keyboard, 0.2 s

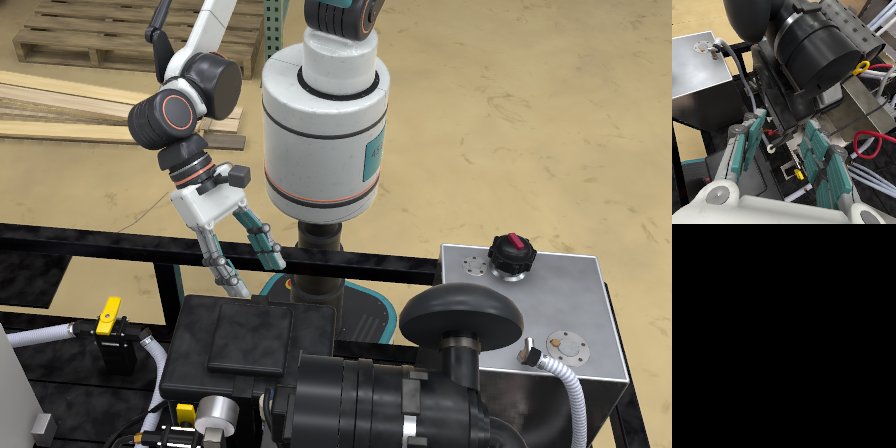R -87 789 687, 50 77 -40, -67 4 -74, 60. Camera 2039, 3 71 71, 100 -5 0

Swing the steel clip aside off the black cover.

> d1 f12 s18 e2 j2
